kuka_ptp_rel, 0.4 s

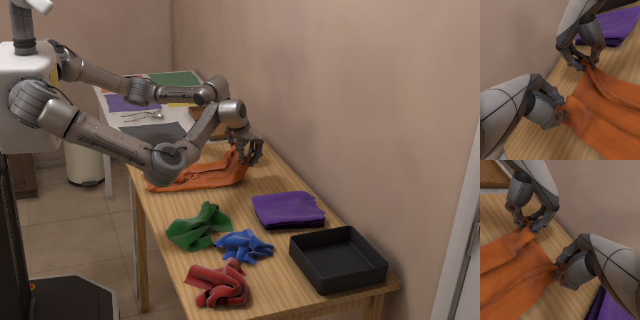R joints 58 22 -48 81 43 -75 32, 746 -21 869, -12 -3 -99, 89 44 -12, 1, tips 18 45 132, 24 63 135, 6 63 135, -11 59 131. L joints 52 31 -44 88 46 -76 27, 738 112 868, -12 3 -99, -89 44 12, 2, tips 18 -45 132, 25 -63 135, 6 -62 135, -11 -59 131. Torso joints 699. Base. Camera 280 -1733 1747, 23 87 -44, 97 -23 4

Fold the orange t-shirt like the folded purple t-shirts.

R: PTP_REL {A1 0.28, A2 2.09, A3 2.08, A4 8.29, A5 2.28, A6 -7.52, A7 3.60}
R: GRIP(0.0)
L: PTP_REL {A1 0.99, A2 2.71, A3 1.07, A4 7.59, A5 3.33, A6 -6.54, A7 4.34}
L: GRIP(0.0)
